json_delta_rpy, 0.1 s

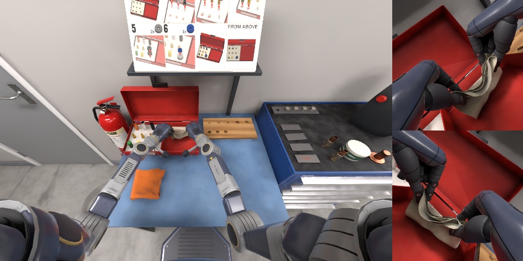R 609 46 914, 51 26 -82, 73 37 58, 0, tips 15 39 126, 16 53 126, 6 45 67, -10 42 60, -21 40 54. L 605 136 914, 52 -26 -82, -73 37 -58, 0, tips 15 -39 126, 17 -54 126, 6 -45 63, -10 -43 56, -22 -42 51. Base. Head 0 52. Camera 109 1 1570, 61 0 -79, 0 -100 0

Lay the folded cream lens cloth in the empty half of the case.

{"right": {"position": {"x": -0.5, "y": -0.2, "z": -1.4}}, "left": {"position": {"x": -1.1, "y": -0.5, "z": -1.1}}}
